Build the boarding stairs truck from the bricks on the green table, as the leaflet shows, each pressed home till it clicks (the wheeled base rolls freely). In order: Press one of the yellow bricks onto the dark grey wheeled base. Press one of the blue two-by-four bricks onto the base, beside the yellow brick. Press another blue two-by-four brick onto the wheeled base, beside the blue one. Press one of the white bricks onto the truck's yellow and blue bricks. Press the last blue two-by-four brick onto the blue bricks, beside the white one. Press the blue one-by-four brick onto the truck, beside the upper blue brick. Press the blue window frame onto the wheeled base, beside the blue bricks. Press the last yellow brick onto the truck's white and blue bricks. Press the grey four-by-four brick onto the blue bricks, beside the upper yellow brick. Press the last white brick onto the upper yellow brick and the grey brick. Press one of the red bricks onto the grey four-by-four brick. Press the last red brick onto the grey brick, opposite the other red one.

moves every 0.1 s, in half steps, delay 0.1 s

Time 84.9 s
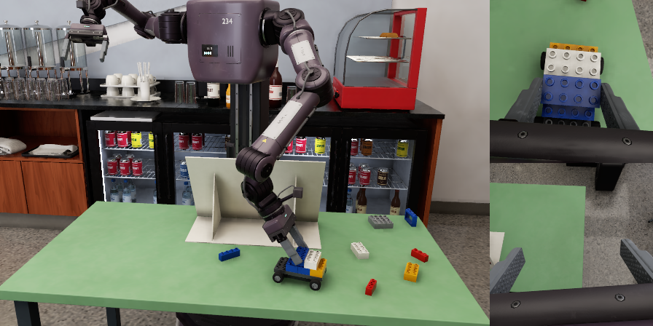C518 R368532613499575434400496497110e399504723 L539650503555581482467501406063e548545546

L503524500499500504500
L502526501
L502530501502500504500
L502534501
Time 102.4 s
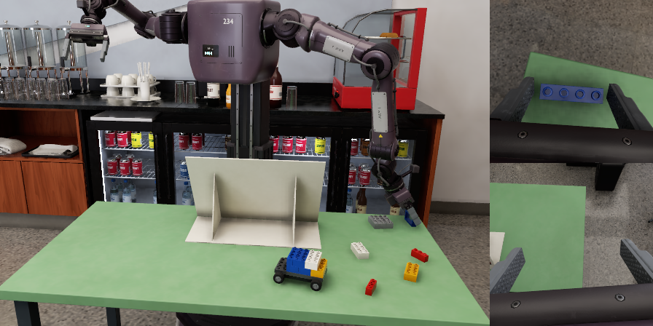C518 R368532613499575434400496497110e399504723 L646662591554584502504500400083e600528573

L500500500500500500469
hold
hold
hold
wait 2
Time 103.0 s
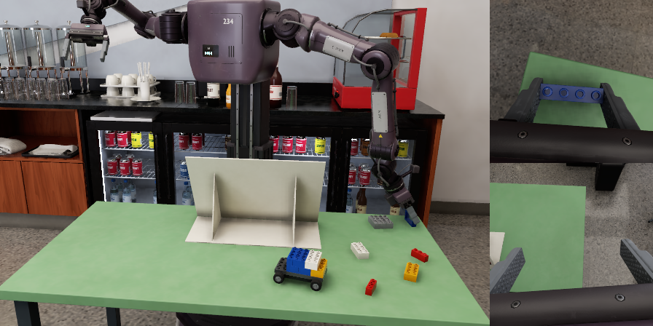C518 R368532613499575434400496497110e399504723 L646662591554584502504500400063e600528573

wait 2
L499482502
L497464497
L491454480
L482450456500502500500
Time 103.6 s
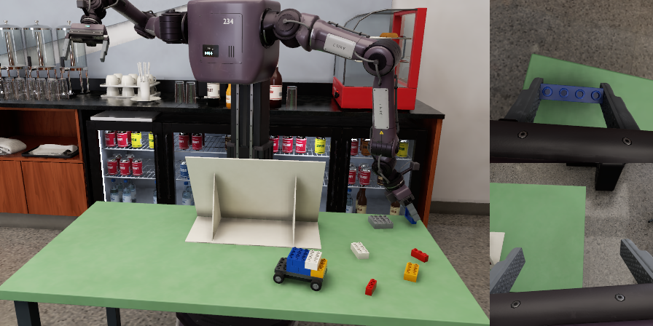C518 R368532613499575434400496497110e399504723 L646657590554584502504500400063e602521574

L469448431500504500500
L460450413500506500500
L453454402500508500500
L449458398500510500500
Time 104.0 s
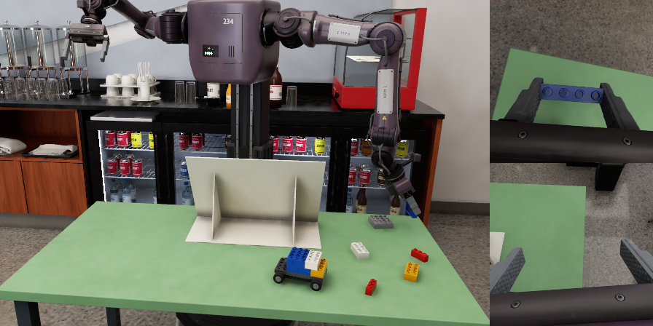C518 R368532613499575434400496497110e399504723 L639646574554584500500500400063e605509577

L443462399500510500500
L439466401500508500500
L434468404498508499500
L427470406498508499500
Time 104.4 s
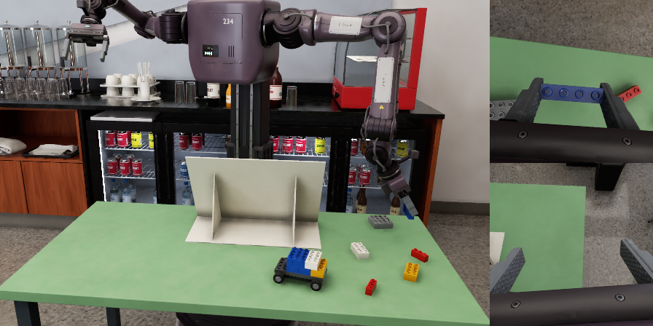C518 R368532613499575434400496498110e399504723 L626638551554584496494500400063e605508576

L422474412500508500500
L416478416500508500500
L411480422500508500500
L403482428500508500500
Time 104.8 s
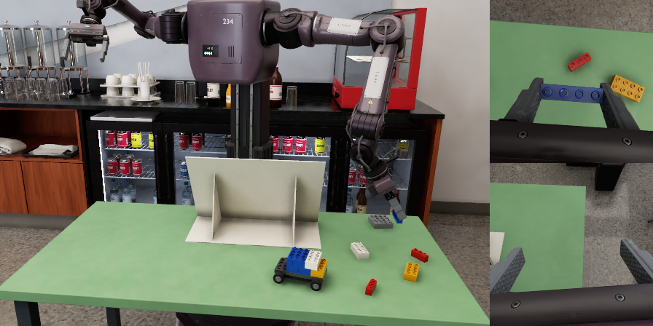C518 R368532612499575434400496498110e399504723 L609632532553584493487499401063e601514570

L397486436498508499500e455538448
L394490444500510500500e446534443
L390494451500510500500e441538446
L387498461500508500500
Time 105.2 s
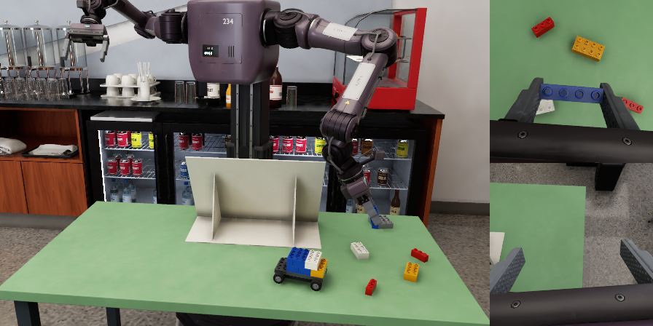C518 R368532612499575434400496497110e399504723 L586629517553584489480500402063e591522559

L385502467500508500500
L382506473498508499500
L383512482500508500500e408530451
L386514487500508500500e401506447
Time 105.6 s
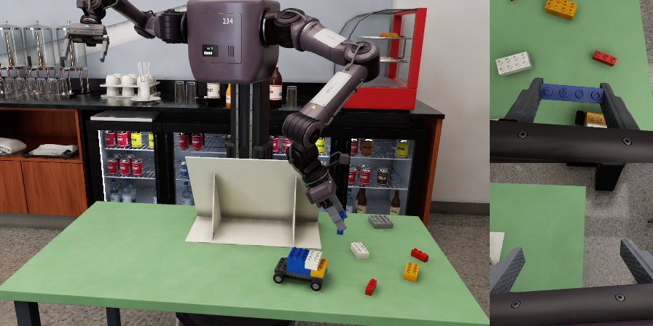C518 R368532612499575434400496497110e399504723 L560631510552584486474500403063e574530548

L397514490500508500500e399496453
L408516492500506500500e403496464
L423518496500504500500e412496474
L436518499500504500500e422504485
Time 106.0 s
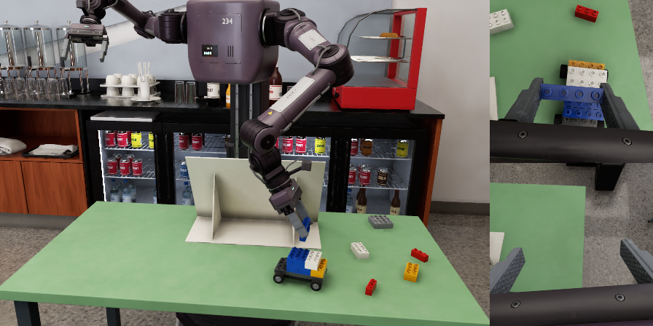C518 R368532612499575434400496498110e399504723 L541634507552584484470500405063e557529541

L450520501
L462522500499502502500
L477522499
L490518502
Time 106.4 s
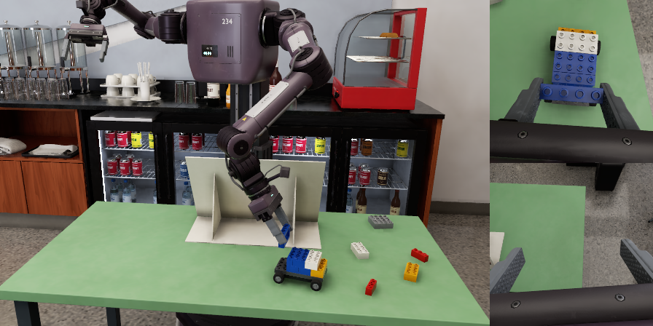C518 R368532613499575434400496497110e399504724 L528639507552584482468500405063e543532539

L499510502
hold
hold
hold
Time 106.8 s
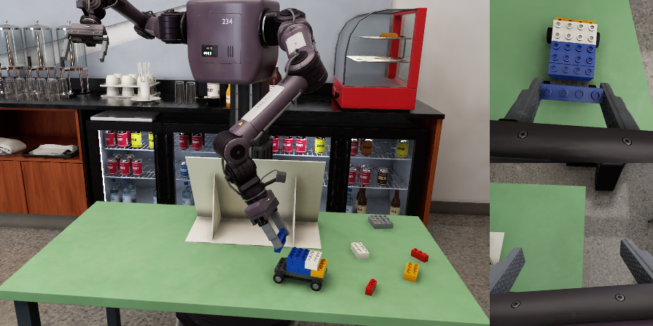C518 R368532613499575434400496497110e399504724 L527641507551584482468500405063e542533539

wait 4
L504504501
L507512501
L504522501
L502530501500502500500
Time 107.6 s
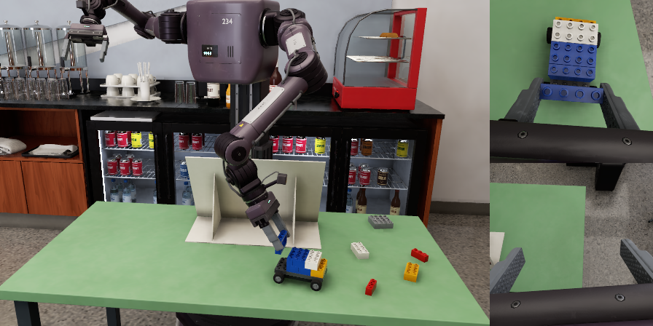C518 R368532613499575434400496497110e399504724 L527644506551584482468500405063e541535540

L502534501
L503532500
L503526503
L503516503
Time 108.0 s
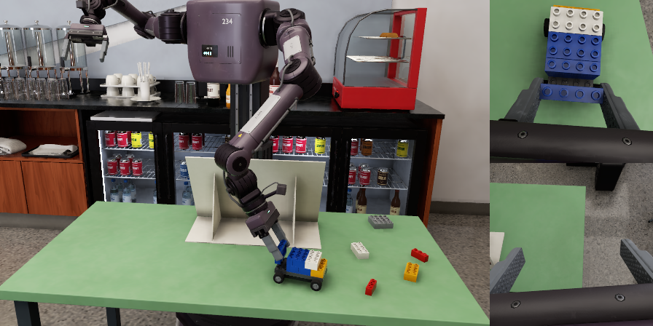C518 R368532613499575434400496497110e399504724 L527651506551584482467500406063e538539542

L502510501
L502506501
L502504501
L503504500
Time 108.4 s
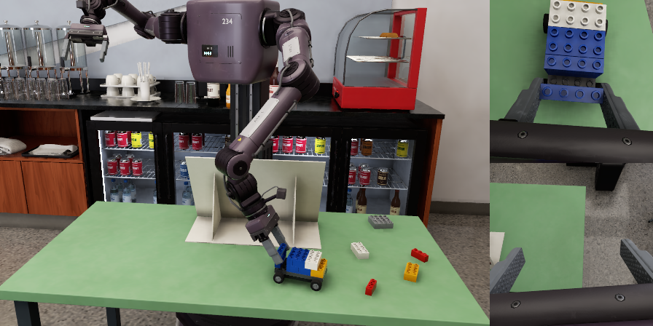C518 R368532613499575434400496497110e399504724 L527652507551584482467500406063e537540542

L503506500
L502510501502500501500
L500514503
L500516503500500503500
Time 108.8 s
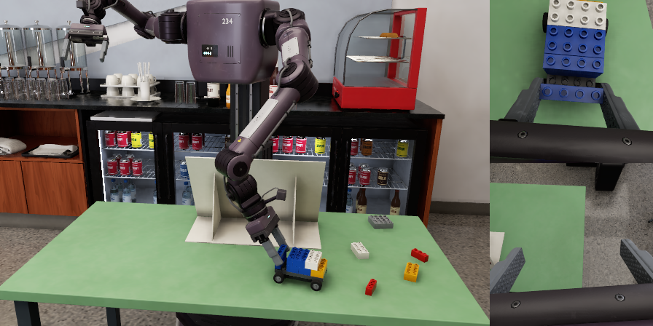C518 R368532613499575434400496497110e399504724 L527653507551584482467500406063e536540542

L502512501
hold
hold
L504506501
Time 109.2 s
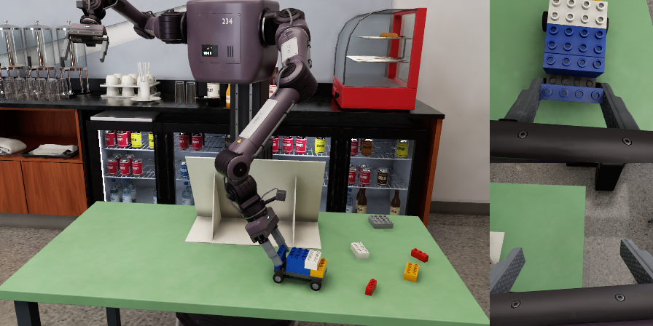C518 R368532613499575434400496497110e399504723 L527654507551584482467500406063e536541543

L504500501502500501515
hold
L503498500500500500500
L502500501
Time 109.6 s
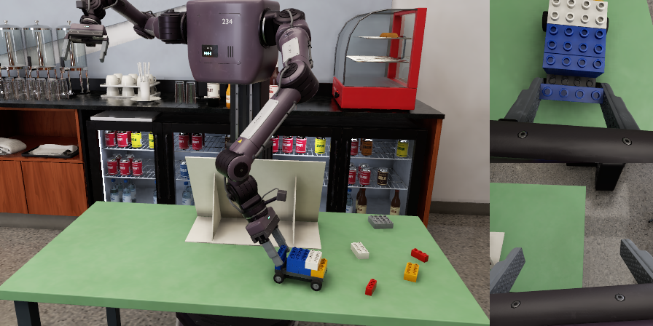C518 R368532612499575434400496497110e399504723 L528653506551584482467500406063e537541542

hold
hold
L503496503
L502482501
